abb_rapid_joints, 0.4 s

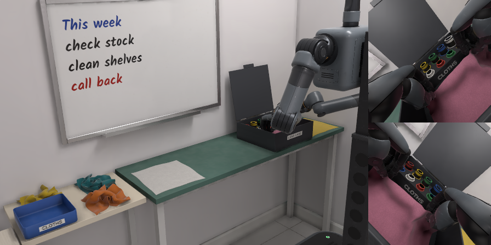R joints -7 37 -50 112 -27 -49 64, 434 -116 67, 19 0 -98, 97 15 19, 0, tips 17 47 119, 25 59 125, 6 58 125, -13 51 120. L joints 0 31 -59 107 -28 -56 68, 436 49 68, 18 -1 -98, -97 15 -18, 0, tips 19 -42 122, 24 -56 126, 6 -49 125, -13 -48 121. Torso joints 759. Base. Camera -835 1476 740, 78 -54 -30, -58 -81 -5
T_ROB_R: MoveAbsJ [-7.5,37.3,-50.4,111.6,-26.7,-49.0,63.9], vmax, fine, tool0;
T_ROB_R: g_MoveTo 0.0;
T_ROB_R: Set_thumb [16.7,47.2,119.3];
T_ROB_R: Set_index [24.6,59.3,125.1];
T_ROB_R: Set_middle [5.6,57.8,125.4];
T_ROB_R: Set_ring [-12.9,50.9,120.5];
T_ROB_L: MoveAbsJ [0.3,31.0,-58.8,107.3,-28.3,-56.3,68.1], vmax, fine, tool0;
T_ROB_L: g_MoveTo 0.0;
T_ROB_L: Set_thumb [18.9,-42.2,121.8];
T_ROB_L: Set_index [24.2,-55.7,125.8];
T_ROB_L: Set_middle [5.6,-49.4,125.3];
T_ROB_L: Set_ring [-12.6,-48.0,121.2];
Set_torso [759.3];
Set_base [0.0,0.0,0.0];

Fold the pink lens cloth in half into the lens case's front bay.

T_ROB_R: MoveAbsJ [-7.7,36.0,-50.0,108.4,-30.1,-46.3,65.8], vmax, fine, tool0;
T_ROB_R: Set_thumb [21.1,70.0,106.9];
T_ROB_R: Set_index [22.6,36.5,115.0];
T_ROB_R: Set_middle [5.6,45.3,119.0];
T_ROB_R: Set_ring [-13.1,51.7,120.5];
T_ROB_L: MoveAbsJ [0.2,30.2,-58.7,104.2,-32.1,-53.7,70.5], vmax, fine, tool0;
T_ROB_L: Set_thumb [22.0,-73.0,104.9];
T_ROB_L: Set_index [22.3,-30.9,113.8];
T_ROB_L: Set_middle [5.6,-37.2,118.4];
T_ROB_L: Set_ring [-12.8,-48.0,121.2];
